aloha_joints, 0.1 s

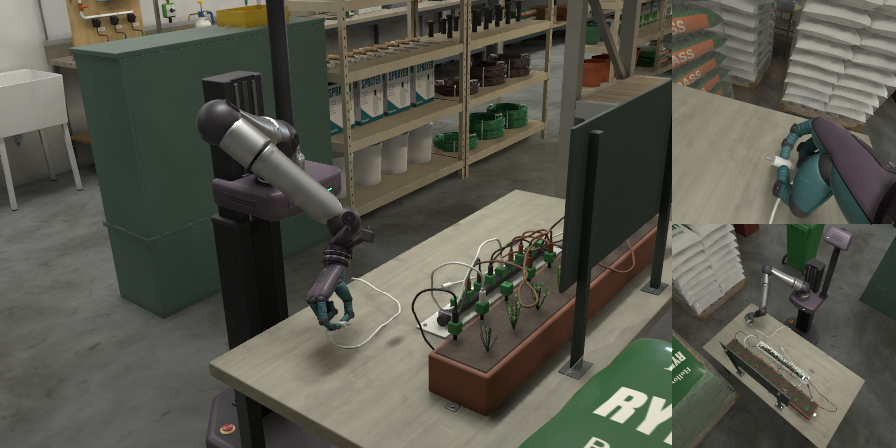R joints 65 67 53 106 57 -65 -19, 524 -293 78, 42 -5 -90, -12 -99 0, 1, tips 17 35 106, 22 56 108, 6 45 63, -10 43 55, -22 42 51. Torso joints 736. Base. Camera 1399 -1239 845, -63 68 -38, 75 66 -6
[1.127, 1.176, 0.917, 1.849, 0.996, -1.135, -0.328, 0.01, 0.017, 0.035, 0.106, 0.022, 0.056, 0.108, 0.006, 0.045, 0.063, -0.010, 0.043, 0.055, -0.022, 0.042, 0.051, 0.736, 0.000, 0.000, 0.000]

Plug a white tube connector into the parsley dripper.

[1.070, 1.211, 0.921, 1.720, 1.129, -1.251, -0.274, 0.00, 0.019, 0.043, 0.102, 0.020, 0.049, 0.104, 0.007, 0.045, 0.063, -0.010, 0.043, 0.056, -0.021, 0.041, 0.051, 0.736, 0.000, 0.000, 0.000]
